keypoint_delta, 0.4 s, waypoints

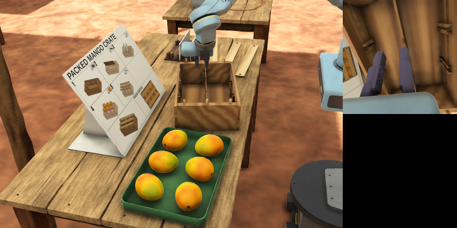R 93 562 1190, 3 93 36, 100 1 -10, 22. Camera 708, -2 54 84, 100 4 0

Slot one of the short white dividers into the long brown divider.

R493489647510503493500503488
